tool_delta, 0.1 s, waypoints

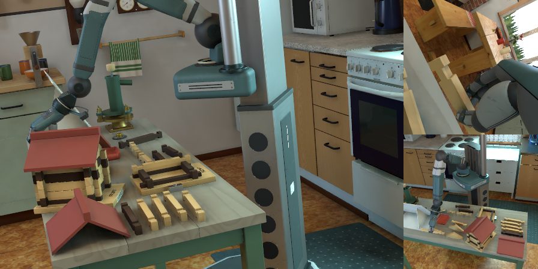R -575 477 1951, -28 93 25, -85 -12 -51, 12, tips 16 33 124, 23 61 125, 7 59 125. Base. Camera 550, -3 24 97, 99 11 0

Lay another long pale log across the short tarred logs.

R547488427499500484488t501509497i499497499m500496498 B500500500
